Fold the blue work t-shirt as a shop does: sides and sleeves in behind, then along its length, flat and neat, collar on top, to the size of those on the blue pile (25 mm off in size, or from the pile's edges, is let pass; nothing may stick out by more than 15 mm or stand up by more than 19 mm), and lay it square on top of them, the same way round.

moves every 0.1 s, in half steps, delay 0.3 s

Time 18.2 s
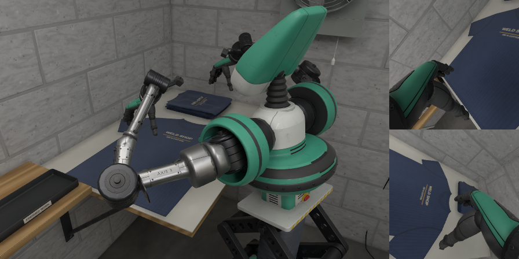C528 R530612569500600500432500573096t515488623i521606624m504606625r487607622l472604602e621601571 L458623487499600499569500427096t515512623i521394624m504394625r488393622l472396602e455618399

hold
B501497505
B505488518
B510477535
B515468550
B519462560
B520459564
R498500500 B520460563
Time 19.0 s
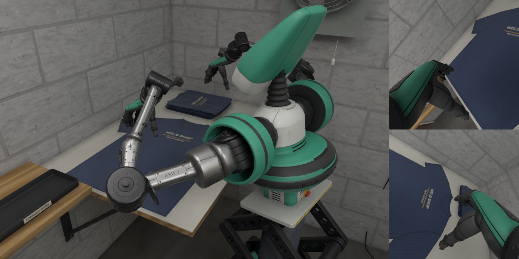C528 R524611571500600500427500568096t515488623i521606624m504606625r487607622l472604602e617601579 L458623484500600500574500433096t515512623i521394624m504394625r488393622l472396602e461618397

B517464557
B513472546
B508481530
hold
hold
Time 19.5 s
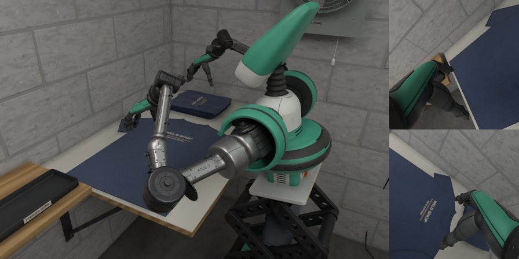C528 R506612580500600499413500550096t515488623i521606624m504606625r487607622l472604602e594601607 L461623481500600499587500451096t515512623i521394624m504394625r488393622l472396602e483618395

hold
hold
hold
hold
hold
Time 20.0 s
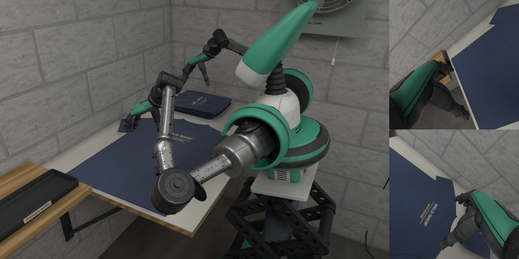C528 R503611580500600500412500547096t515488623i521606624m504606625r487607622l472604602e588601613 L461623479500600500589500454096t515512623i521394624m504394625r488393622l472396602e488618395

hold
R496502504t500503501i500497501m500497500r500497500l500498501 L492500500t500497501i500503501m500503500r500503500l500502501
R493506514t500508501i500492501m500491500r500491500l500494503 L484502505t500492501i500508501m500509500r500509500l500506503
R486510527t500512501i500489501m500488500r500488500l500492504 L471506510t500488501i500511501m500512500r500512500l500508504
R478514535502500500500t500511500i500488500m500488500r500488500 L457508513t500488500i500512500m500512500r500512500
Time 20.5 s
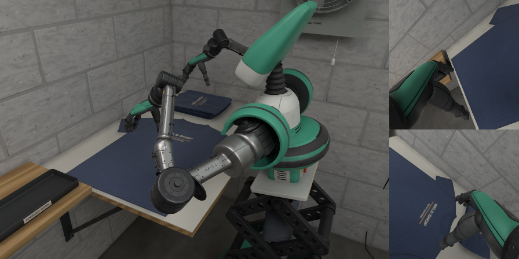C528 R503612580500600500412500547096t515488623i521606624m504606625r487607622l472604602e588601613 L461623480500600499589500454096t515512623i521394624m504394625r488393622l472396602e488618395

R471520546t500503501i500499500m500499500r500495500l500495502 L445512515498500502500t500497500i500501500m500501500r500506500l500505502
R467526552502500500500t500518501i500491501m500495500r500495500l501494503 L435516516t500482501i500509501m500505500r500506500l501506503
R465532556t500504500i500496500m500496500 L431520518498500502500t500496500i500504500m500504500
R465534556502500500500t500513500i500493500m500496500r500497500 L431522520t500486500i500507500m500505500
R465536556t501524496i500487499m500492499 L431526520498500502500t500505499i500497499
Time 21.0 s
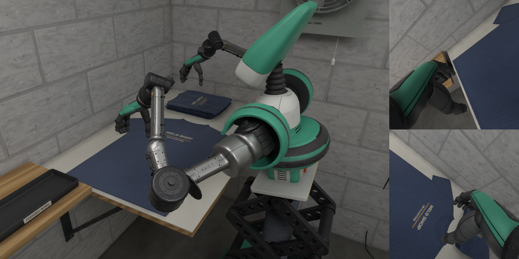C528 R497616590500600501412500547079t515500625i521594626m504594625r488593622l472595607e589603613 L450625483500600498589500454078t515499624i521406626m504406625r488408622l472405607e485620399

R465538554504500500500t500500499i500499500m500499500 L433528518i500499500m500501500
R467542552t500489499i500504499 L435532518
R469542548502500500500 L439534516498500502500
R471544546502500500500i500504500m500501500 L443536516
R471546544t500497500 L445538515500500504500
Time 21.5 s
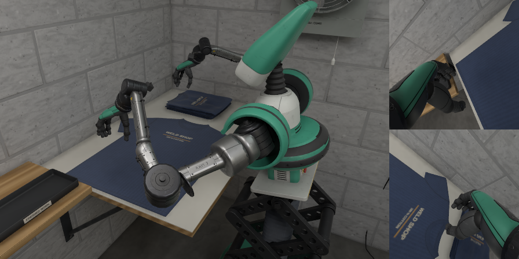C528 R488626605502600502412500547050t515519624i521582626m504587625r488590622l473591609e587606613 L432632488500600497589499454068t515493624i521411626m504411625r488411622l473409609e481624408

R471548542504500500500 L447540515500500504500
R472548538 L451540513498500502500
R474550536 L455542513498500502500
R476550534502500500500 L457544513
R478552529 L461546510500500502500
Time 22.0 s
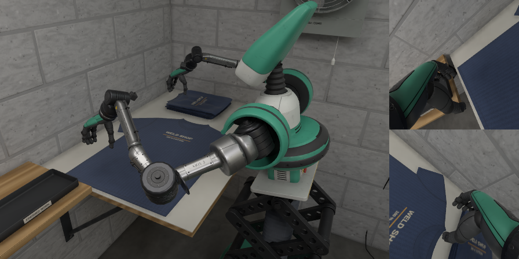C528 R479639617503600504412500547069t515505624i521589626m504589625r488590622l473591609e583610612 L416643492498600495589499453069t515495624i521412626m504411625r488411622l473409609e478628415

R478552525502500500500 L463546510498500502500e497506516
R479554523 L467546510
R479554523502500502500 L468546508
R481560521 L472552508500500502500
R485562517502500500500 L474556508
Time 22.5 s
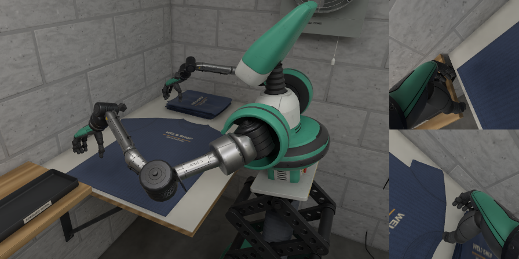C528 R473653626504600505412501547069t515505624i521588626m504589625r488590622l473591609e578615611 L405655495498600494588499453069t515495624i521412626m504411625r488411622l473409609e477631421

R487562515 L478558505
R487558513 L482558505
R489552509 L486552503
R492544506 L490542505
R496530504 L494528502
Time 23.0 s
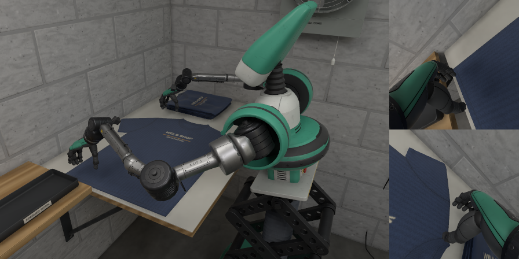C528 R468669631504600506412501547069t515505624i521588626m504589625r488590622l473591609e574620609 L398670497498600493588499453069t515495624i521412626m504411625r488411622l473409609e477635427

R498518502 L498518500
L500508500
R500502500 L500502500
hold
hold
